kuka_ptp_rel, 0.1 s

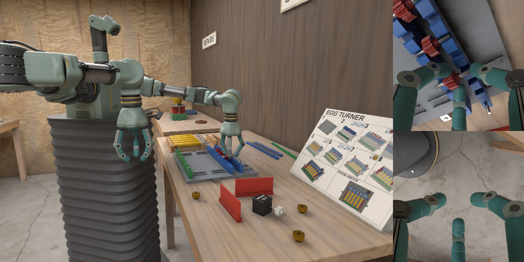R joints 109 67 -106 136 -116 104 -81, 340 -297 164, 0 0 -100, 43 -90 0, 37, tips 0 -26 146, 23 13 147, -23 13 147. L joints 77 21 -81 78 -138 111 50, 566 105 60, 0 0 -100, 86 51 0, 27, tips 0 25 146, 17 -9 147, -17 -8 147. Torso joints 410. Base. Camera 728 -919 387, -29 93 -21, 96 29 -2

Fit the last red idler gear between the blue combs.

R: GRIP(36.4)
L: PTP_REL {A1 -0.04, A2 -0.08, A3 -0.01, A4 -0.13, A5 -0.01, A6 -0.07, A7 -0.01}
L: GRIP(11.6)
